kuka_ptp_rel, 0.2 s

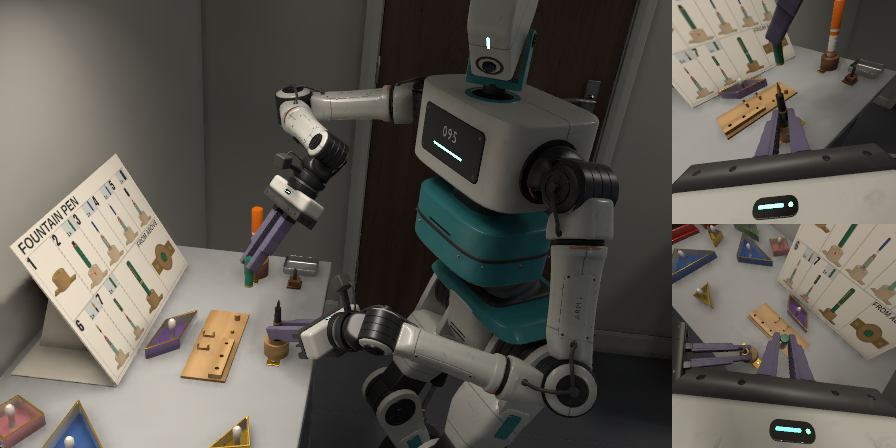R joints 80 33 -87 121 -136 83 78, 504 -66 159, 60 12 -79, 20 -98 0, 16. L joints 10 28 -29 108 -116 48 -39, 472 18 53, 41 -78 -47, -89 -46 0, 15. Torso joints 338. Camera 779 942 782, -36 -82 -45, -93 37 7

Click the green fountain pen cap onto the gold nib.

R: PTP_REL {A1 2.67, A2 -5.34, A3 1.39, A4 -0.14, A5 2.90, A6 4.62, A7 2.98}
R: GRIP(0.0)
L: PTP_REL {A1 -0.06, A2 -0.02, A3 -0.04, A4 -0.15, A5 0.07, A6 -0.13, A7 -0.20}
L: GRIP(0.1)
SET_torso({t1 1.2})
